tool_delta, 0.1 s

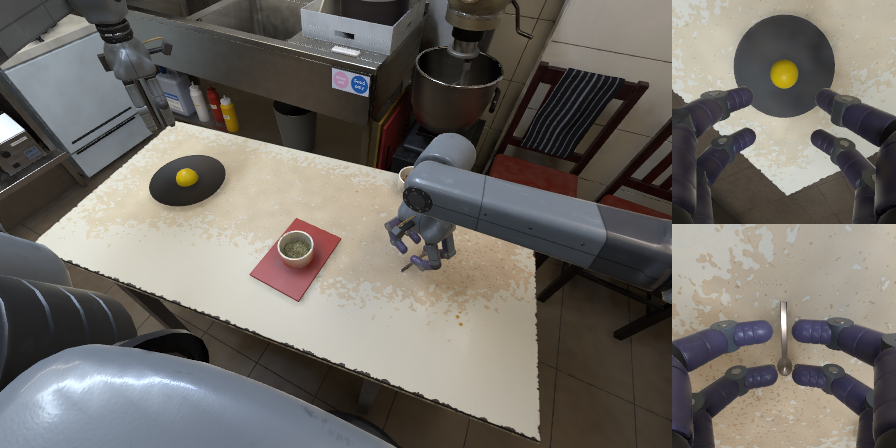R 180 618 407, 0 100 0, -61 0 79, 15, tips 22 -18 156, 22 16 155, -22 16 155, -22 -16 155. L -443 454 704, 0 100 0, 54 0 -84, 56, tips 22 38 176, 22 -38 176, -22 -38 176, -22 38 176. Camera 674, 0 78 62, 100 0 0

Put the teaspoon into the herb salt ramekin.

R496500514500500500501t500500500i500502501m500502501r500498501 L500500500500500500499t500501500i500500500m500500500r500500500
